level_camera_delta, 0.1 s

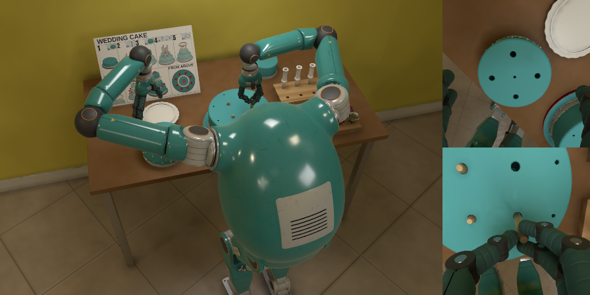R 109 1207 1283, 6 100 4, 97 -7 24, 0, tips 0 -6 145, 12 11 147, -12 8 146. L -274 1160 1197, 0 100 0, 47 0 88, 126, tips 0 75 145, 12 -74 147, -12 -74 147. Base. Camera 2104, 0 76 65, 100 0 0

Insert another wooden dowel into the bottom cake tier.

R500534500t500503498i500496498m500499500 L500501500500500500500 B500500500
